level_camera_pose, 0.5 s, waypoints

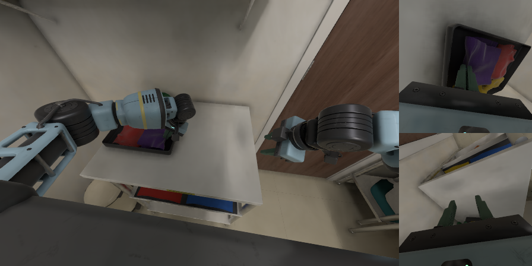R 227 365 259, -19 87 45, -37 36 -86, 45. L -154 480 391, -48 87 8, -86 -49 13, 2. Base. Head 8 50. Camera 519, 0 76 65, 100 0 0
R557591315481587545463536414045 L461620348452587508414451513002 B500500500 E500500

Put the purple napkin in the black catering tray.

L462621348450586508415450513017
